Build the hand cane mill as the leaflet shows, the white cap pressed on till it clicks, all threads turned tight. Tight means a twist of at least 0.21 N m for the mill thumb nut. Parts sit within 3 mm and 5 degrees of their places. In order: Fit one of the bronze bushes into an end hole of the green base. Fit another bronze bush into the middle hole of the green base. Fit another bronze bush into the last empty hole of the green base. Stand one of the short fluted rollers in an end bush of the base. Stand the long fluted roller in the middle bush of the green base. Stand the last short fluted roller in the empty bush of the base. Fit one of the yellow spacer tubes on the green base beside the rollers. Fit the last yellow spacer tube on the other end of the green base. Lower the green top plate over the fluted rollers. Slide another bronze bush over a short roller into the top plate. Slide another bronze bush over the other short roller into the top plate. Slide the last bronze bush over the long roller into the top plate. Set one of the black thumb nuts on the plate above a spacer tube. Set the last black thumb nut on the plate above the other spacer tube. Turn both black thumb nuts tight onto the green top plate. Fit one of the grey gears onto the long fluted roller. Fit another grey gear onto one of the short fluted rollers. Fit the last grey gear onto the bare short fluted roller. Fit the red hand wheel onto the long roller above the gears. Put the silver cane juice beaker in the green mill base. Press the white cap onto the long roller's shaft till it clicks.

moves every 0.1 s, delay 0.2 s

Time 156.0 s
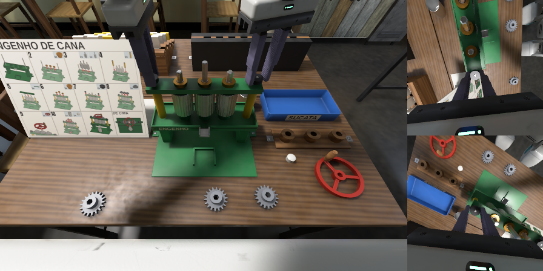C555 R532569341500600500406500465028e591512296 L468568341500600500498500400028e409505294 E500555

R500500500500525500500 L500500500500525500500e499501500
R500500500500547500500 L500500500500547500500
R500500500500556500500e499491498 L500500500500556500500
R500500500500557500500 L500500500500557500500
R500500500500558500500 L500500500500558500500e499506502
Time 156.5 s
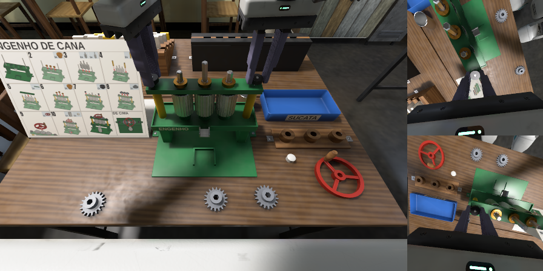C555 R532569341500600500401500513028e591510295 L468568341500600500452500412028e409507294 E500555

R500500500500558500500 L500500500500558500500
R500500500500558500500 L500500500500558500500
R500500500500558500500e498492497 L500500500500558500500e499505501
R500500500500558500500 L500500500500558500500
R500500500500558500500 L500500500500558500500
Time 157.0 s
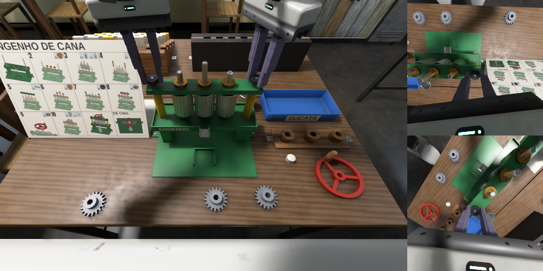C555 R532569341500600500468500595028e591506294 L468569340500600500400500505028e408511295 E500555

R500500500500558500500 L500500500500558500500e499505501
R500500500500558500500 L500500500500558500500
R500500500500557500500e497489497 L500500500500558500500
R500500500500557500500 L500500500500558500500
R500500500500558500500 L500500500500558500500e500504501
